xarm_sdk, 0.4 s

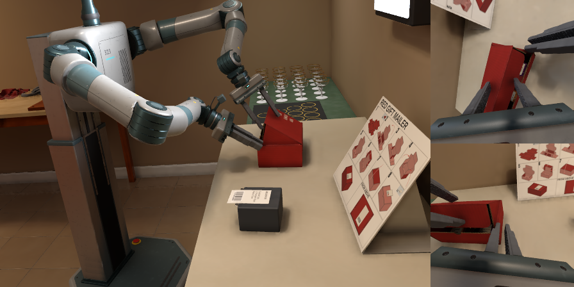R 640 -26 97, 79 20 -57, 9 -97 -22, 14. L 656 103 145, 50 5 -87, -74 -49 -45, 66. Base. Camera 948 -1344 632, -31 88 -36, 95 29 -11
right.set_servo_cartesian([640.3, -26.1, 97.1, -158.9, -52.1, -11.8])
right.set_gripper_position(93)
left.set_servo_cartesian([656.0, 103.0, 144.7, -152.3, -12.0, -62.6])
left.set_gripper_position(440)
base.move(0.0, 0.0, 0.0)

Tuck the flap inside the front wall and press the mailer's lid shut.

right.set_servo_cartesian([640.0, -26.0, 90.7, -160.3, -51.3, -10.6])
right.set_gripper_position(92)
left.set_servo_cartesian([648.6, 102.4, 122.5, -152.2, -12.1, -62.4])
left.set_gripper_position(435)
